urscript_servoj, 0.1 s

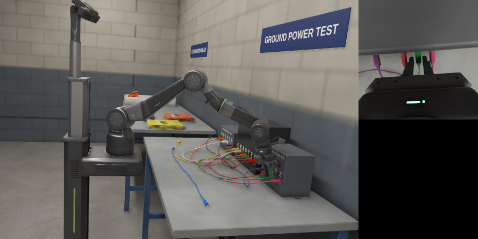R joints 25 66 45 11 51 -32, 734 -345 914, 34 1 -94, 3 -100 0, 23. Torso joints 512. Base. Camera 84 -1546 1370, 18 97 -17, 98 -17 7
servoj([0.4335, 1.1512, 0.7869, 0.1943, 0.8968, -0.5666])
rq_move(203)
set_torso([0.512])
set_base([0.000, 0.000, 0.0000])

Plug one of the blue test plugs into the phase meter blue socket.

servoj([0.4368, 1.1254, 0.8081, 0.1950, 0.9016, -0.5694])
